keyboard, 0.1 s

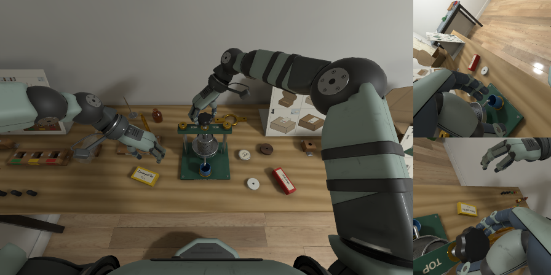R -7 446 404, 0 100 0, -90 0 -43, 51, tips 12 7 105, 20 70 106, 5 70 106, -8 34 55. L -167 445 248, 0 100 0, -100 0 10, 46, tips 12 -10 104, 20 -68 105, 5 -69 105, -8 -34 55. Base. Head 0 54. Camera 695, 0 81 58, 100 0 0

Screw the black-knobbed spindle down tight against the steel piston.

R> d1 e11 x19 thumb 1 17 -7 index -1 -8 -1 middle 0 -8 -2 ring 0 -1 -1 L> x1
